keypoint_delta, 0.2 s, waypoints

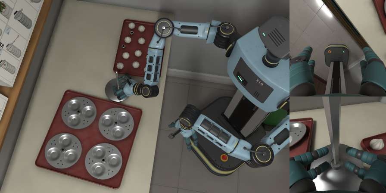R -105 1610 846, -77 50 39, 45 0 89, 32, tips 19 -25 111, 19 24 111, -19 24 111, -19 -26 112. L 209 1465 526, 0 100 0, -60 0 80, 112, tips 19 66 131, 19 -66 131, -19 -66 131, -19 66 131. Base. Camera 2390, 2 90 44, 100 -3 0

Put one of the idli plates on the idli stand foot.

R528470486486501472514501527t500486514i500517514m500517514r500485514 L501500500500499500500499500 B500500500
